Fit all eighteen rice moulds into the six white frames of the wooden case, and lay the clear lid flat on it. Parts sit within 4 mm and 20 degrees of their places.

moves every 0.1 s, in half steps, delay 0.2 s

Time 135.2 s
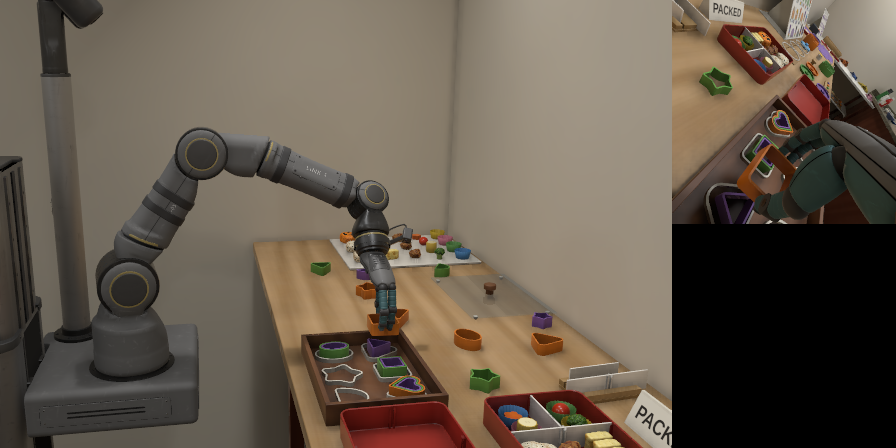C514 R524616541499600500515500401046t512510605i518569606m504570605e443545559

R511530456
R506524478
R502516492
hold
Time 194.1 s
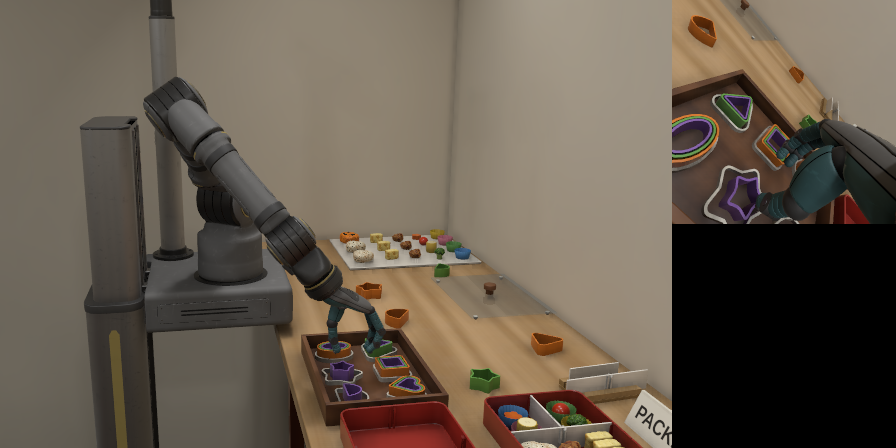C514 R513619526499600499599501517041t512512604i518566605m504566605e439524554

R614498499500524498500
R614500497500524498500
R614500497500524498500
R614502497500524500500
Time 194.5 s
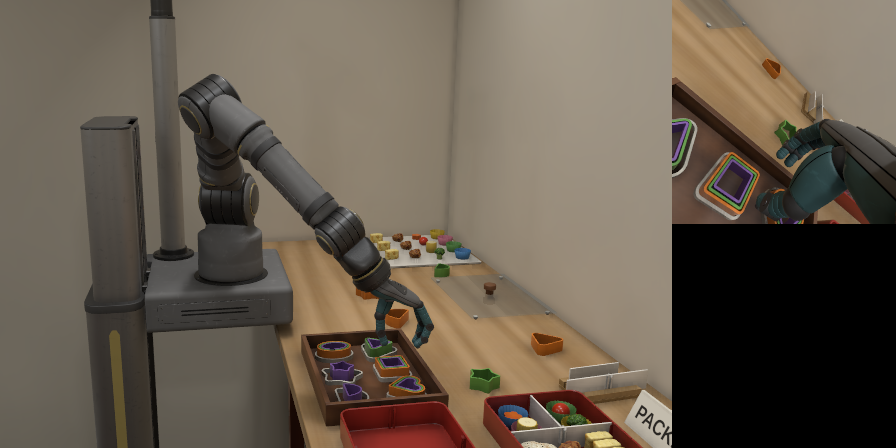C514 R534617526499600500600501502041t512512604i518566605m504566605e455525553

R612506497500524500500
R602514497498522500500
R584524497498518498500
R558530499498514498500
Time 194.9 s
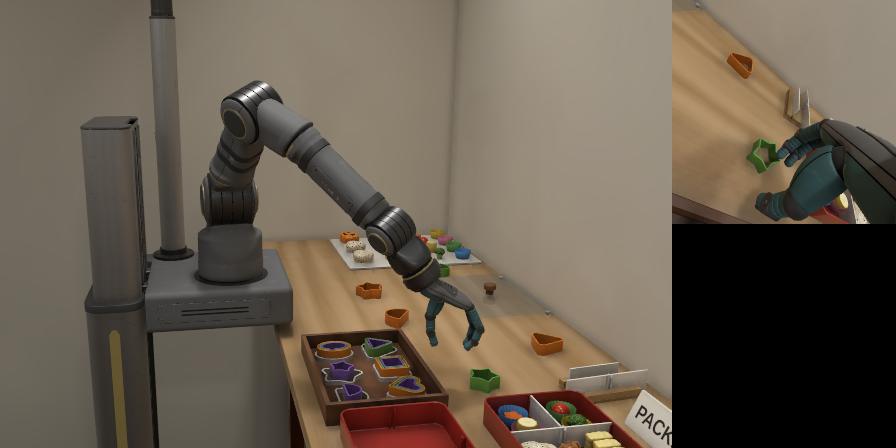C514 R555618525499600501599501487041t512512604i518566605m504566605e473528555

R532530498
R514522498
hold
hold
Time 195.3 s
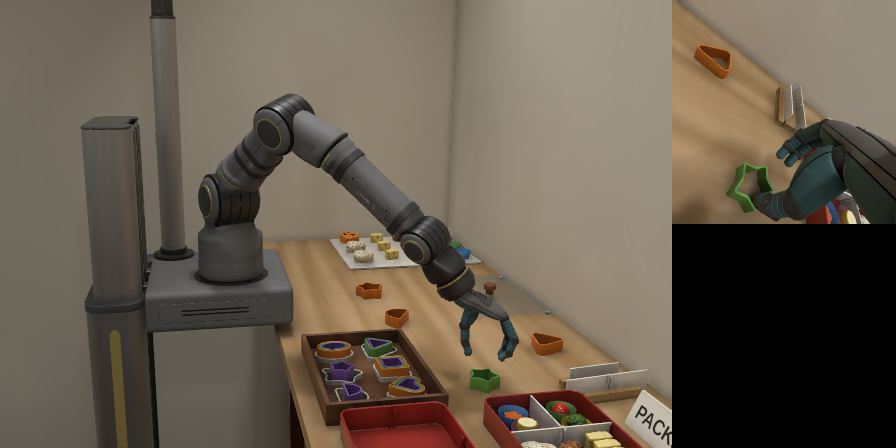C514 R565622525500600500598500480041t512512604i518566605m504566605e480532556

hold
hold
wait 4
R500510502t500494500i500506500m500506500
R498520502t500493500i500507500m500507500
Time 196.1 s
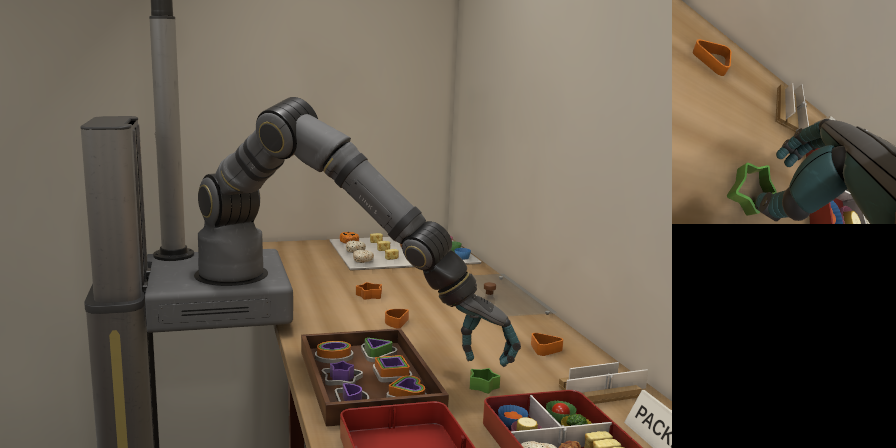C514 R565624525500600500598500479041t512512604i518566605m504566605e481533556

R498530502
R500534500500502500500
R500530500
R500524500
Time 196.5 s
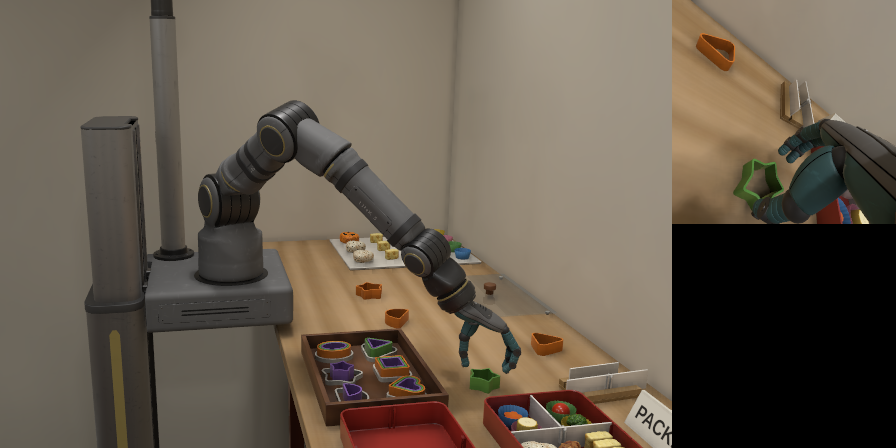C514 R565628525500600500598500479054t512506604i518572605m504573605e481534555

hold
R500506500
hold
hold
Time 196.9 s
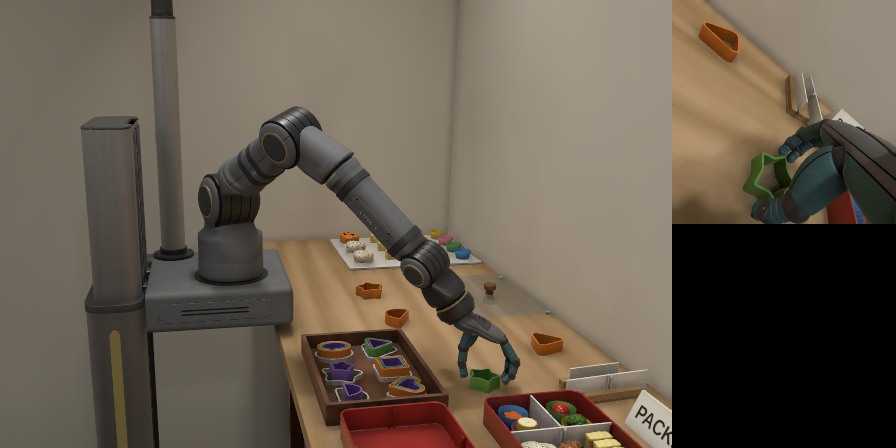C514 R565632525500600500598500478055t512506604i518573605m504573605e482537554

hold
Rt500506500i500494500m500495500
hold
Rt500506500i500494500m500495500
Rt500505500i500495500m500495500
Rt500504500i500495500m500495500
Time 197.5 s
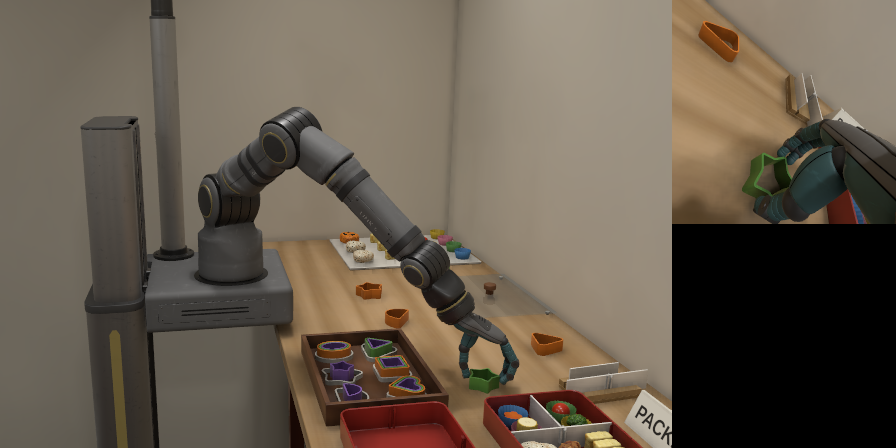C514 R565632525500600500598500478046t512510604i518568605m504569605e482537554

Rt500504500i500495500m500495500
Rt500501500i499500500m500501500
Rt501506500i499498500m500501500
R502494502m499500500
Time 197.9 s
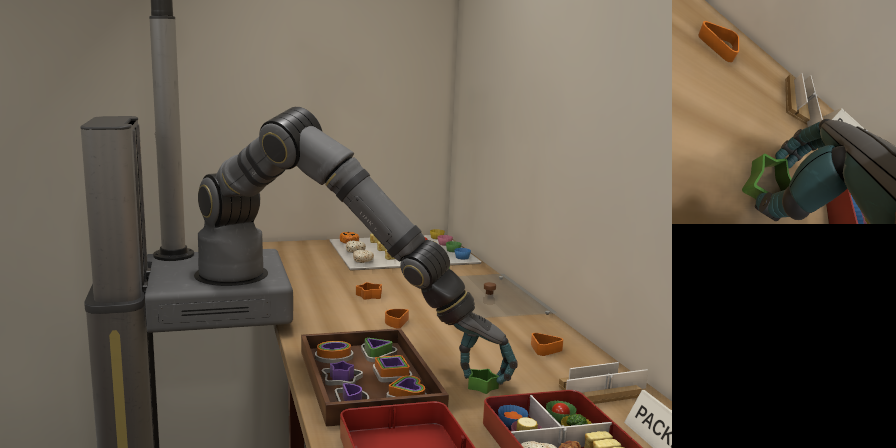C514 R565632525500600500598500478039t512512604i518563605m504565605e482537554

R502482502t501507500i500496500m500497500
R500464502t500504500i500497500
R494444500500498500500
R476430500500494500500
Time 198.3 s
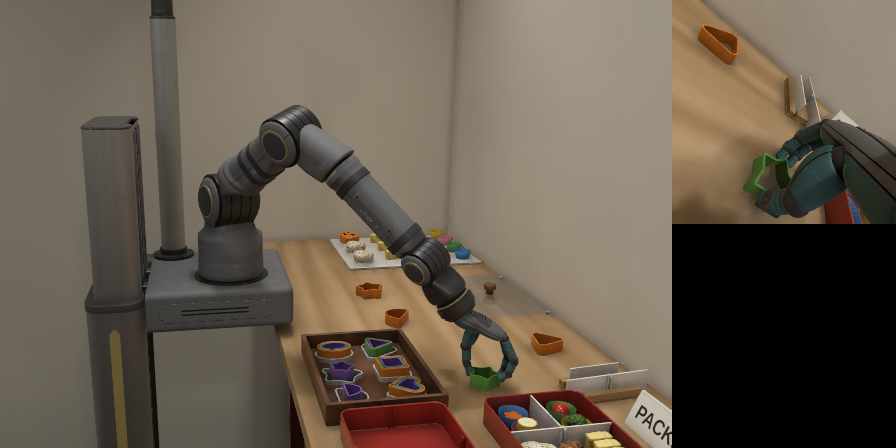C514 R565630525500600500598500479038t513514605i518564605m503566605e482536554

R444428501500490502500
R414444501500484502500
R394464503500480500500i500497499
R386484503502478500500t500505499i500496499
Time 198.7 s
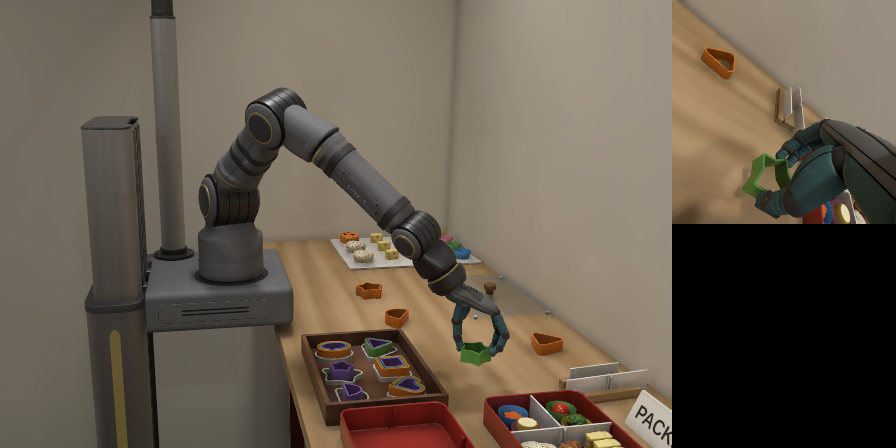C514 R558618525500600500598500483039t513513605i518564606m503565605e476529556

R382494505502478500500t500507499i500495499m500497499
R380500505502476502500
R380500503500476502500
R380502501500476500500
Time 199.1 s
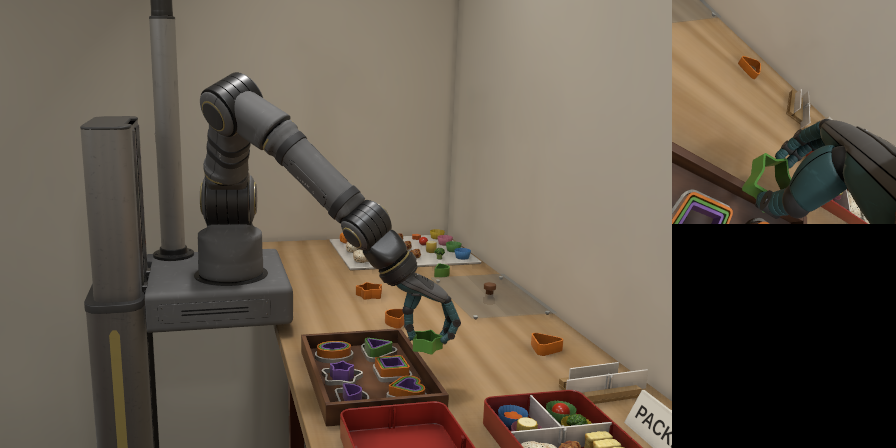C514 R538615526500600500600500496038t513514605i518563605m503565605e458523555

R382506495500476500500
R394516497502480500500
R414526503502484502500
R442530509502488502500
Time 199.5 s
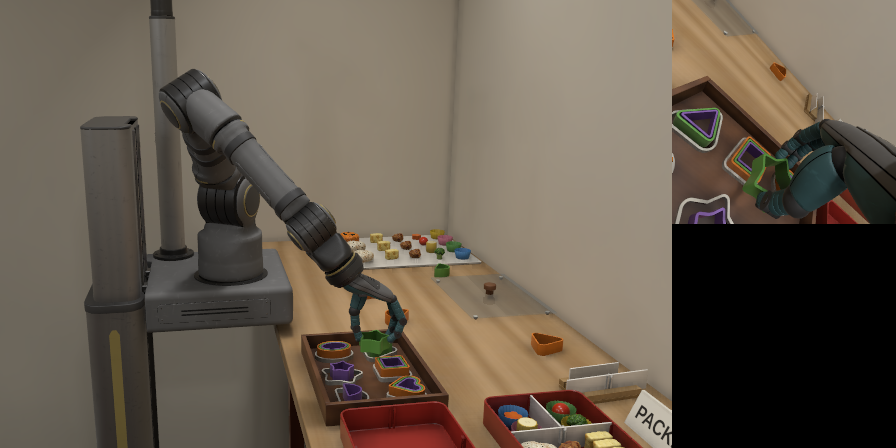C514 R515615526500600499599500511038t513514605i518563605m503565605e440522556

R468530510
R486522504
hold
hold
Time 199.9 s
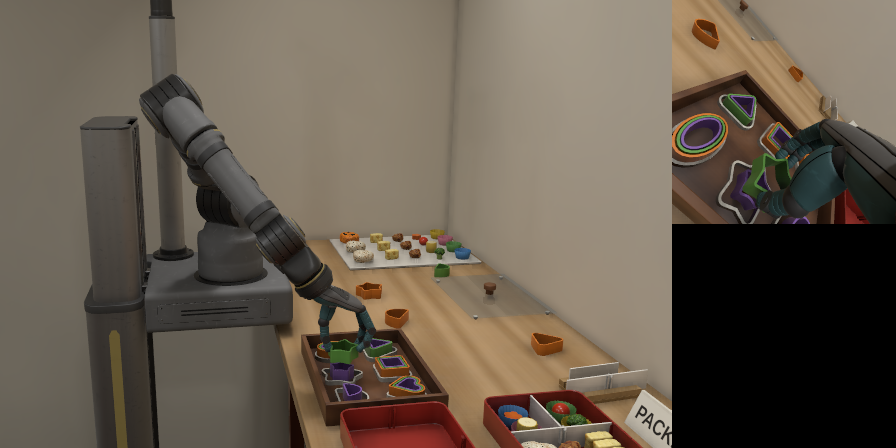C514 R505621527500600500598500518038t513514605i518563605m503565605e431525556

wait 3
R504500500
hold
hold
Rt499507499
